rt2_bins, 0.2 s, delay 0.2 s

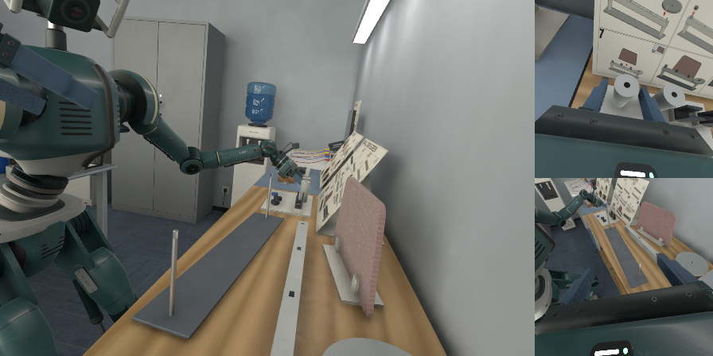R 316 -300 320, 40 80 -44, 92 -37 15, 110. L 577 590 63, 82 0 -57, 0 -100 0, 54. Base. Camera 615 -601 337, -16 96 -22, 98 19 11

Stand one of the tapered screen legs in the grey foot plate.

0 128 128 128 128 128 128 0 128 128 128 128 128 128 141 128 128 128
